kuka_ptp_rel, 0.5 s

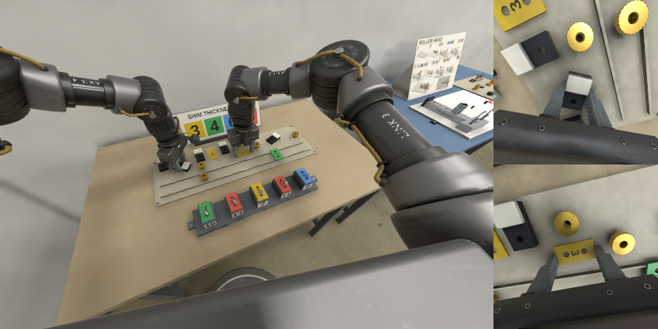R joints 100 4 -114 72 -71 17 144, 595 -82 868, 0 0 -100, 25 -97 0, 61. L joints 109 15 -127 91 -58 17 -126, 565 165 871, 0 0 -100, -93 36 0, 34. Torso joints 673. Base. Head -10 50. Camera 126 -13 1364, 63 -11 -77, -17 -99 0

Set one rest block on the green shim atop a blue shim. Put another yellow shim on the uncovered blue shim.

R: PTP_REL {A1 2.89, A2 0.37, A3 -0.44, A4 1.94, A5 -0.12, A6 2.04, A7 1.26}
R: GRIP(49.4)
L: PTP_REL {A1 2.68, A2 0.44, A3 1.10, A4 1.35, A5 -1.57, A6 1.84, A7 1.04}
L: GRIP(0.0)
SET_torso({t1 -1.9})
